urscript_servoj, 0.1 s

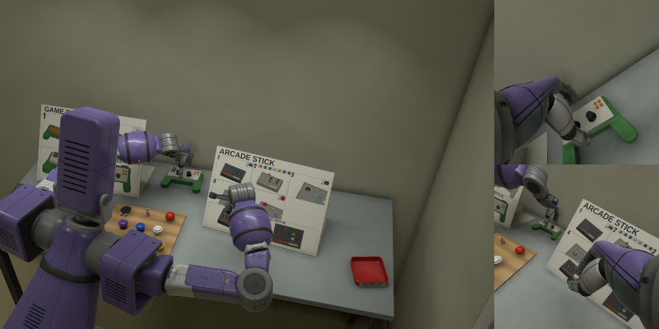R joints 119 79 -68 119 -87 66 -154, 485 -246 171, -7 20 -98, 94 33 0, 1, tips 16 34 124, 16 55 125, 7 45 63, -10 43 56. L joints 122 17 -89 65 52 -73 69, 717 73 64, 2 0 -100, -97 -26 -2, 76, tips 14 -1 124, 24 -92 126, 6 -92 125, -10 -42 60. Torso joints 293. Base. Camera -601 -822 1400, 70 33 -64, 46 -89 4
servoj([2.0719, 1.3785, -1.1795, 2.0804, -1.5178, 1.1554, -2.6855]) # right
rq_move(253) # right
set_thumb([0.016, 0.034, 0.124]) # right
set_index([0.016, 0.055, 0.125]) # right
set_middle([0.007, 0.045, 0.063]) # right
set_ring([-0.010, 0.043, 0.056]) # right
servoj([2.1270, 0.2987, -1.5531, 1.1427, 0.9105, -1.2679, 1.2095]) # left
rq_move(53) # left
set_thumb([0.014, -0.001, 0.124]) # left
set_index([0.024, -0.092, 0.126]) # left
set_middle([0.006, -0.092, 0.125]) # left
set_ring([-0.010, -0.042, 0.060]) # left
set_torso([0.293])
set_base([0.000, 0.000, 0.0000])

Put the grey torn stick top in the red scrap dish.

rq_move(255) # right
set_thumb([0.017, 0.047, 0.120]) # right
set_index([0.018, 0.043, 0.120]) # right
set_ring([-0.010, 0.042, 0.056]) # right
servoj([2.1910, 0.3007, -1.5361, 1.1590, 0.9582, -1.3249, 1.1860]) # left
rq_move(56) # left
set_thumb([0.015, -0.001, 0.124]) # left
set_index([0.024, -0.091, 0.126]) # left
set_middle([0.006, -0.091, 0.125]) # left
set_ring([-0.010, -0.041, 0.064]) # left
